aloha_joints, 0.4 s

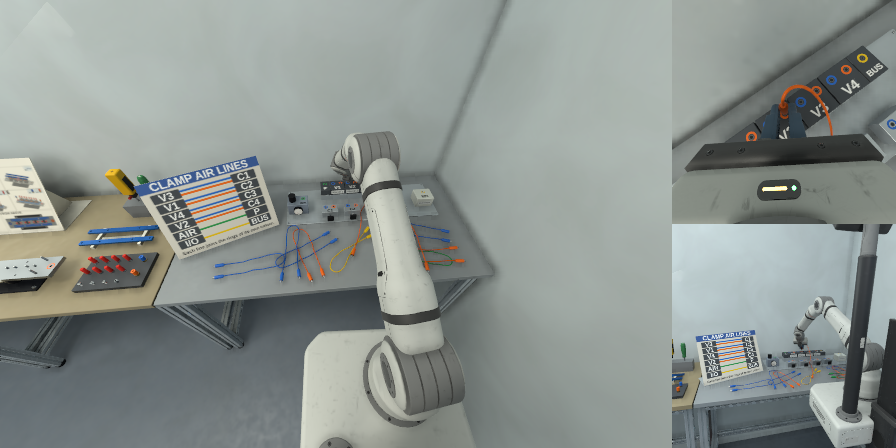R joints -9 56 74 -62 27 89, 843 27 108, 59 -32 -74, -48 -88 0, 11. Torso joints 528. Base. Camera 2 147 755, 65 -3 -76, -4 -100 0
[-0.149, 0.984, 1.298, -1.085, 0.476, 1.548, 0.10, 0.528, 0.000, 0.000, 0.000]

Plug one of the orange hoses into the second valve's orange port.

[-0.150, 1.007, 1.293, -1.124, 0.467, 1.589, 0.00, 0.528, 0.000, 0.000, 0.000]
